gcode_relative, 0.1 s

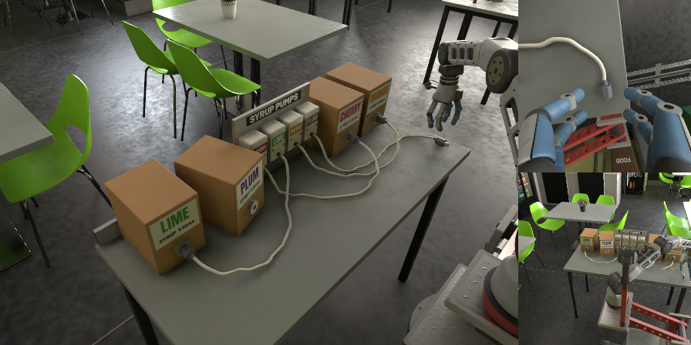R -253 -449 88, 4 17 -98, -98 21 0, 56, tips 19 -36 146, 18 36 146, -18 36 147, -18 -36 147. Camera 1042 -80 836, -54 -55 -64, -71 71 -1

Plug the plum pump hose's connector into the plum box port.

G91 G1 X-0.3 Y-1.3 Z-10.3 A0.0 B-0.1 C1.9 S55.0
M100 (thumb) 0.0 1.2 0.0
M100 (index) 0.0 -3.0 0.0
M100 (middle) 0.0 -2.3 0.0
M100 (ring) 0.0 2.3 0.0
